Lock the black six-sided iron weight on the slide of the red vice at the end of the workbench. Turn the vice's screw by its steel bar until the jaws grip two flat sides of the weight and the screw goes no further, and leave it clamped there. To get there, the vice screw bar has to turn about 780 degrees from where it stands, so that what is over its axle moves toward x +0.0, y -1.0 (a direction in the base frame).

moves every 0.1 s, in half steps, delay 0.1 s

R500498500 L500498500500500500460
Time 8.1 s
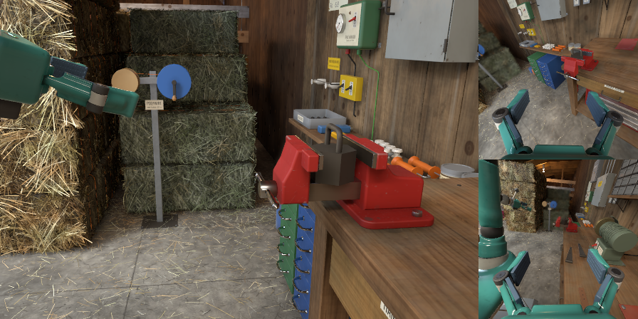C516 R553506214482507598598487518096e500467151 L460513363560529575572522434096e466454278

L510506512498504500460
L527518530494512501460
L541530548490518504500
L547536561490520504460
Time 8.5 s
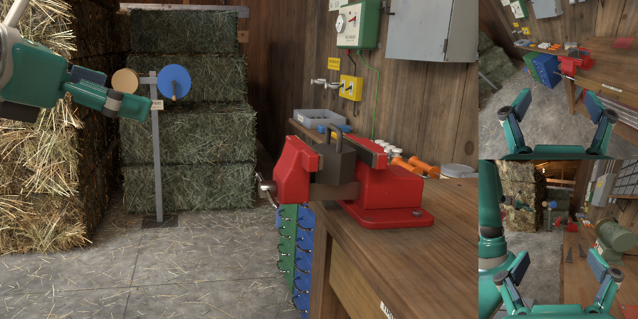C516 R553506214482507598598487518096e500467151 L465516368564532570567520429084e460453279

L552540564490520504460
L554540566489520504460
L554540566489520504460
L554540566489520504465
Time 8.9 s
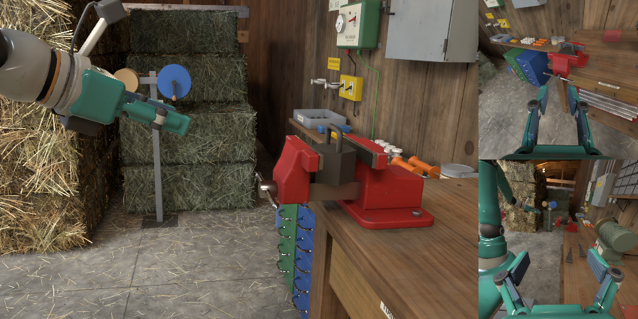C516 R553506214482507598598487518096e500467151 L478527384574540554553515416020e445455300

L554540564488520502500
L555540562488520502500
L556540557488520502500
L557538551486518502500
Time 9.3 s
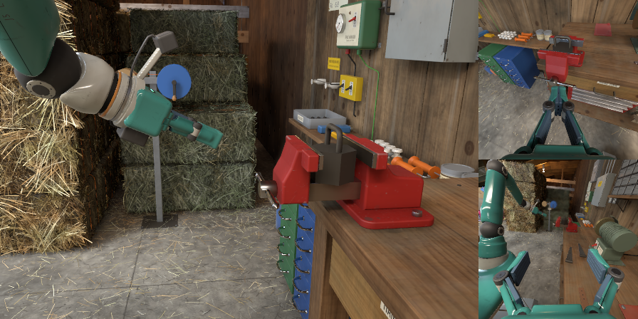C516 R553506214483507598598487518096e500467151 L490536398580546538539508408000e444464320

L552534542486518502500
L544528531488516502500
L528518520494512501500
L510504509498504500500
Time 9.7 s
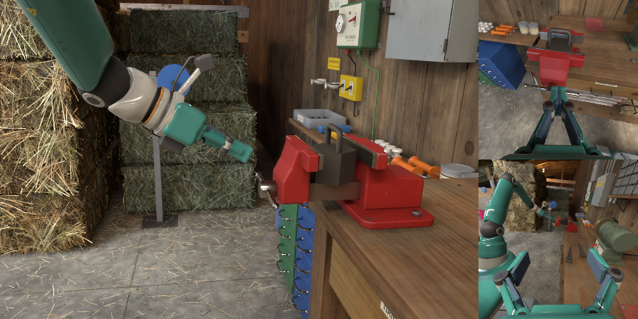C516 R553506214483507598598488518096e500467151 L500543405583550524528500404000e446471331

hold
L498496498
hold
hold
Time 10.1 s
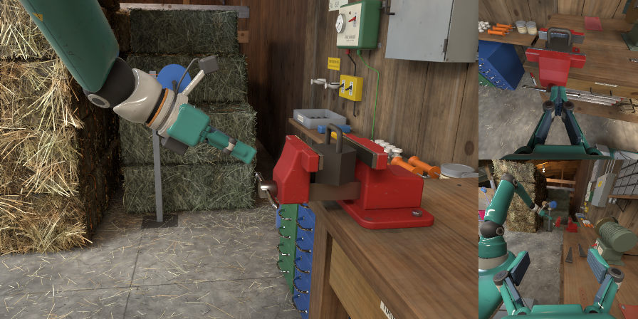C516 R553506214482507598598488518096e500467151 L500543405583550524527500404000e447473332

hold
L498494500
hold
hold
L502498500
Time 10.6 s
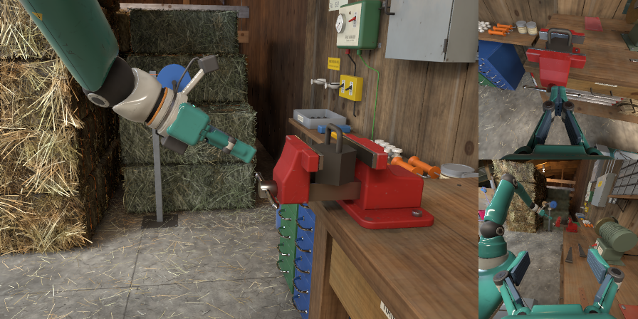C516 R553506214482507598598488518096e500467151 L500543405583550524527500404000e446473332

L520500497
L539502489
L547510480
L546518472
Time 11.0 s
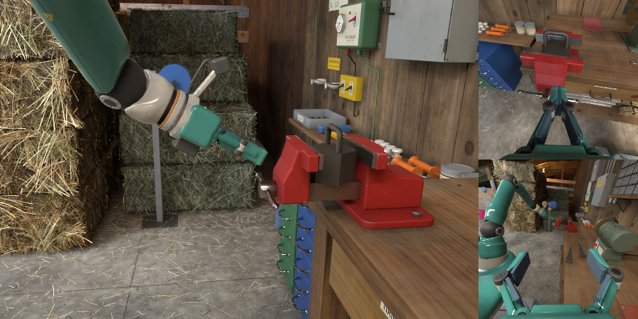C516 R553506214482507598598488518096e500467151 L507544403583550523527500404000e449472332

L531528470
L517538469
L508552474
L503562481
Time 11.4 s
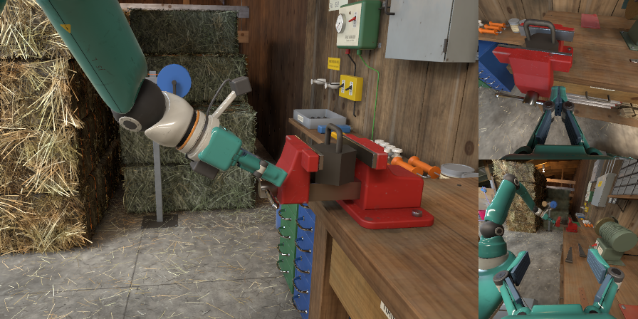C516 R553506214482507598598487518096e500467151 L512553396583550524527500404000e451473333

L498570498
L493578517
R498498502 L487582545
L481572568
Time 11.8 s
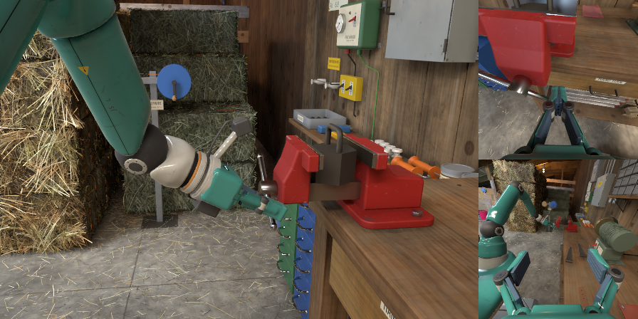C516 R554506214482507598598488518096e500467151 L512569400584549523527500404000e452484343

L477544591
L477512603
L481472605
L483440600
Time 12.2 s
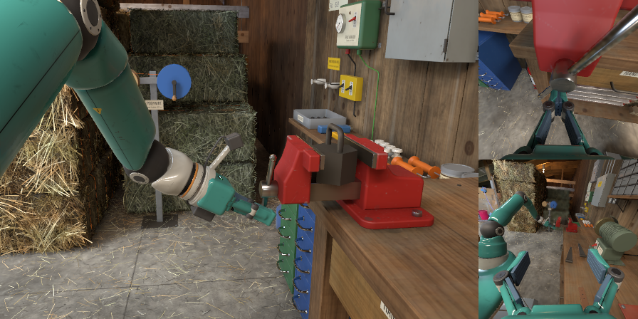C516 R553506214483507598598488518096e500467151 L509572419584550523526500404000e452497352

L493408564
L500390526
L510382490
L517392455
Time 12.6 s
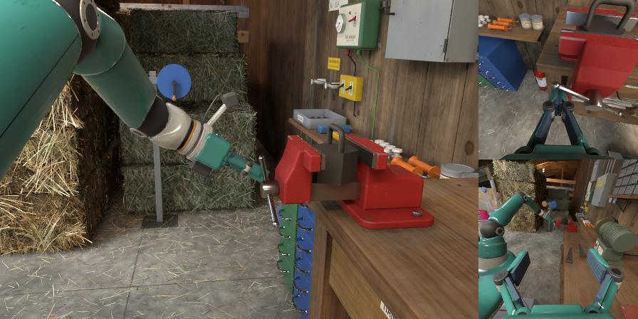C516 R553506214482507598598487518096e500467151 L508556427583550523527500404000e451495351

L519424422
L520450405
L519492395
L517530400
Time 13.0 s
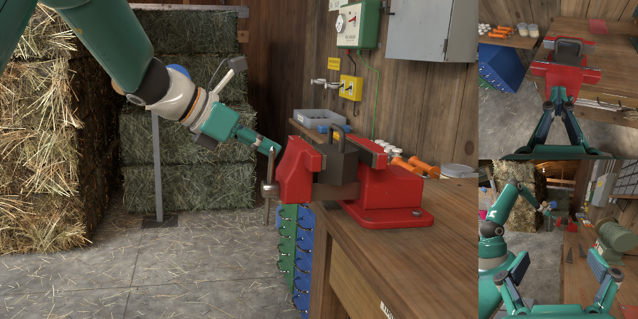C516 R553506214482507598598487518096e500467151 L512543408583550525528501404000e451475335

L511568421
L503592449
L497604484
L493602517
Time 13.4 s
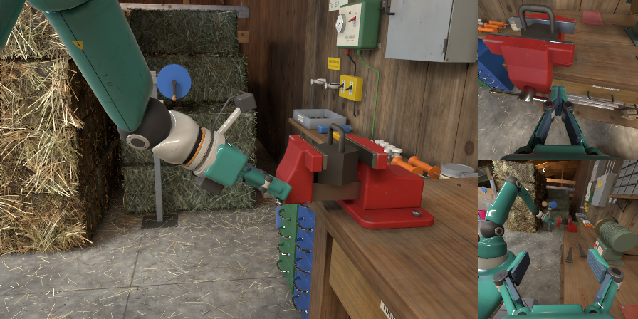C516 R553506214482507598598487518096e500467151 L514560397584549525528501404000e452478338

L483590556
L478568585
L477530601
L479490605
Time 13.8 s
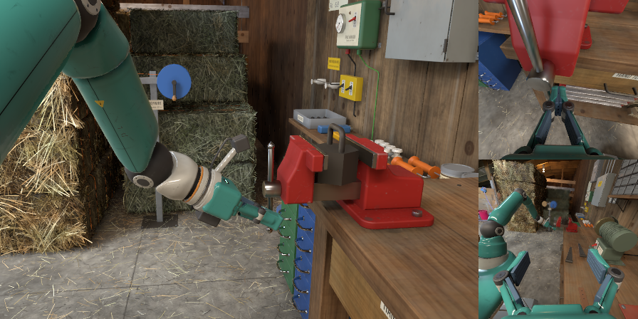C516 R553506214482507598598488518096e500467151 L512574412584549522526500403000e453494350

L481452601
L487420581
L499396541
L507384505
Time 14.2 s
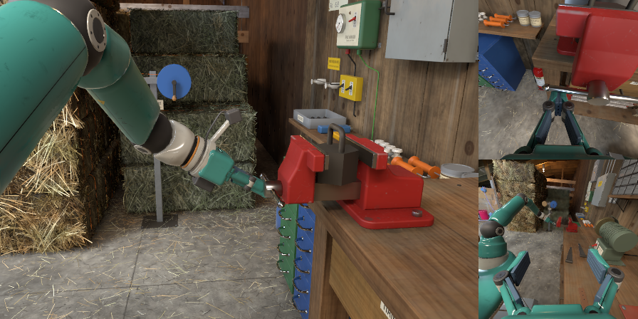C516 R553506214482507598598488518096e500467151 L509561427583551523527499404000e452497351

L513390471
L517416444
L515444433
L515464431
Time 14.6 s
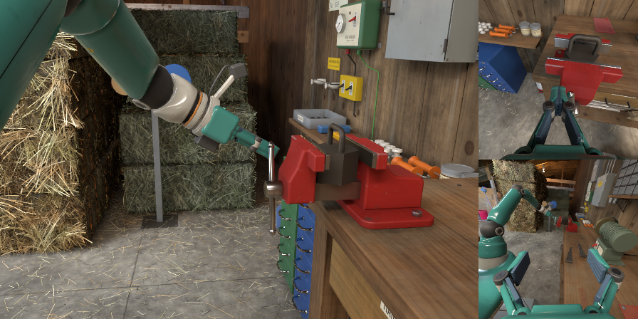C516 R553506214482507598598487518096e500467151 L512543418583550524528500404000e452481341

L513488431
L510506439
L507516448
L506520454
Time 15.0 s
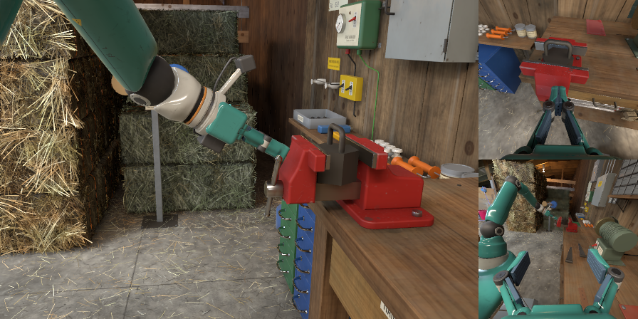C516 R553506214482507598598488518096e500467151 L514543406583550525529501404000e451474333

L506526454
L506532452
L506538452
L500492498500500500510
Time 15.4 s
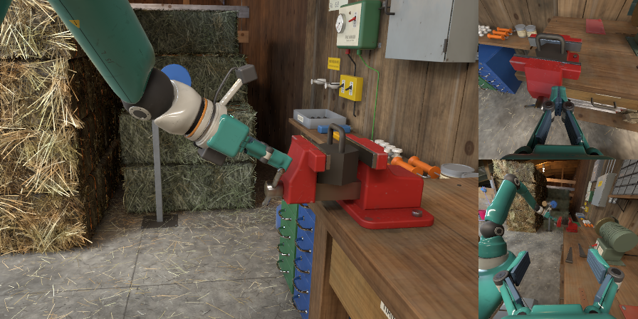C516 R553506215482507598597487518096e500467151 L514546403583548528530503405000e451472332

L501496496500500500505
L501498494
hold
hold
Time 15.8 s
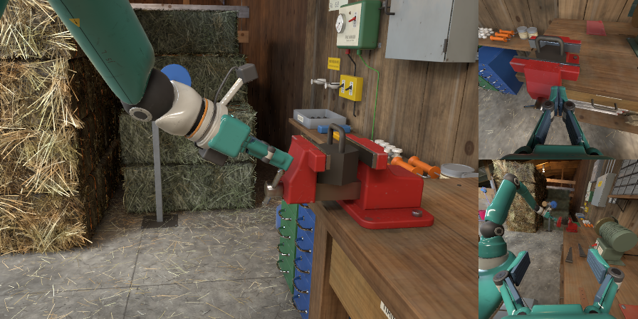C516 R553506214482507598598487518096e500467151 L515545402583547529531503405000e451472332

L498502498
L498500500
L498500502
L494496501
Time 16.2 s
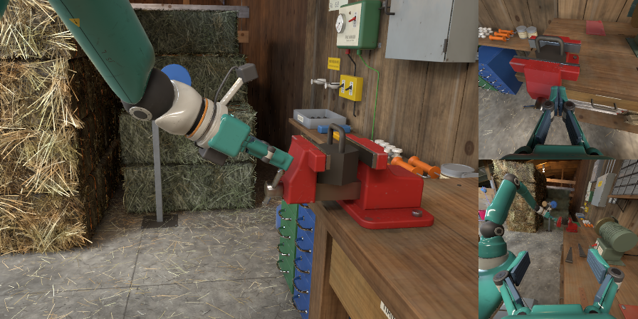C516 R553506214482507598598487518096e500467151 L515545403583548528531503405000e451472332

L480482499
L459466499500500500540
L440454494500500500540
L433452489500500500540
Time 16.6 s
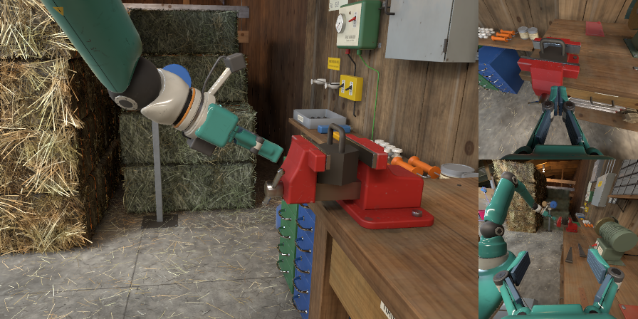C516 R553506214482507598598487518096e500467151 L507539402583548528531503405006e448469328

L431452485500500500540
L432456483500500500540
L440462484500500500540
L456472489500500500540
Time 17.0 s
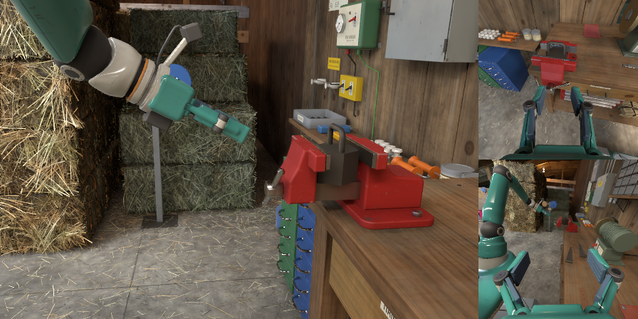C516 R553506214482507598597487518096e500467151 L492529398583547529531503405059e444464320

L477486496500502500537
hold
L500498500
hold
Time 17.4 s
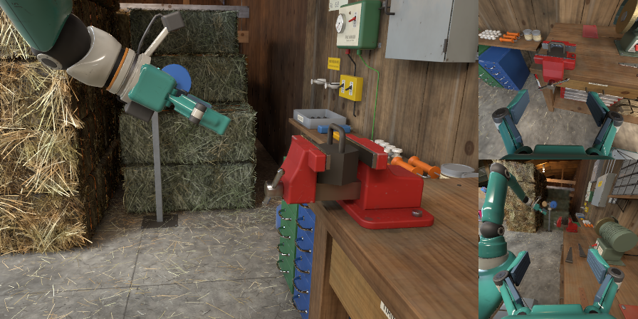C516 R553506214482507598598488518096e500467151 L489528398583548528530503405096e444463319

hold
hold
hold
hold
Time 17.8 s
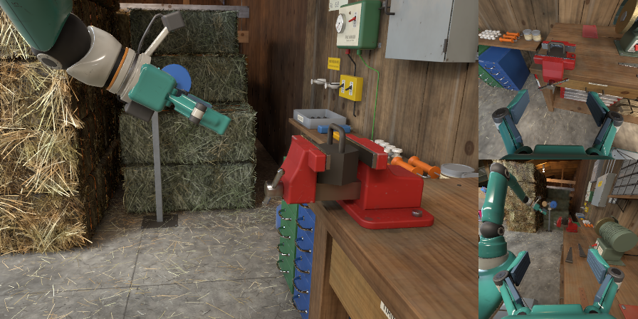C516 R553506214482507598598488518096e500467151 L489528397583548528530503405096e444463319

hold
hold
hold
hold
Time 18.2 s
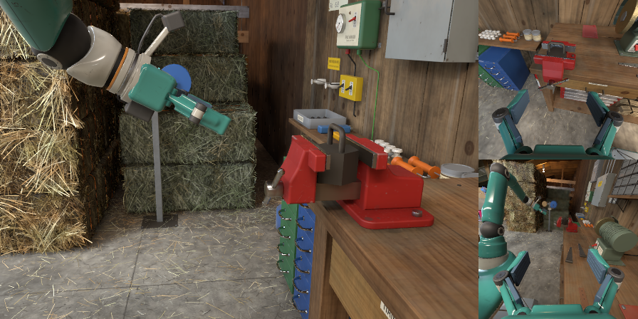C516 R553506214482507598598487518096e500467151 L489528397583548528530503405096e444463319

hold
hold
hold
hold
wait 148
done
